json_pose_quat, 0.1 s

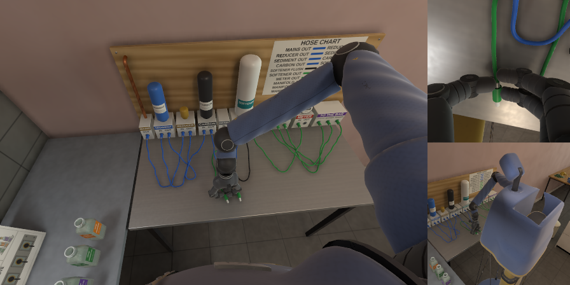R 505 -127 15, -5 -1 -100, 17 -99 0, 2, tips 0 -15 158, 15 6 160, -15 13 160. Base. Head -9 51. Camera 133 -18 889, 62 -10 -78, -16 -99 0
{"arm": {"position": [0.505, -0.127, 0.015], "rotation": [0.003, 0.996, 0.086, -0.023], "gripper": 0.002, "thumb": [0.000, -0.015, 0.158], "index": [0.015, 0.006, 0.160], "middle": [-0.015, 0.013, 0.160]}, "base": [0.000, 0.000, 0.000], "head": [-0.157, 0.891]}

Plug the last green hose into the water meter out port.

{"arm": {"position": [0.504, -0.127, 0.033], "rotation": [0.003, 0.996, 0.087, -0.024], "gripper": 0.000, "thumb": [0.000, -0.006, 0.153], "index": [0.015, -0.002, 0.156], "middle": [-0.015, 0.005, 0.156]}, "head": [-0.156, 0.891]}
